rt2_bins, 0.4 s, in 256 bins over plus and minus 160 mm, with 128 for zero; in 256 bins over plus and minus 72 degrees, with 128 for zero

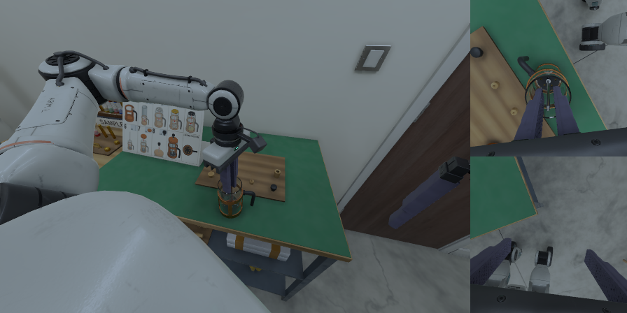R 422 -127 235, 0 0 -100, 0 -100 0, 128. L 347 273 121, 0 0 -100, -99 -12 0, 17. Base. Head 42 40. Camera 133 57 492, 57 51 -64, 67 -74 0

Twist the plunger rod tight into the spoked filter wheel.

0 128 128 128 128 128 128 0 128 128 128 128 128 209 221 128 128 128 128 128
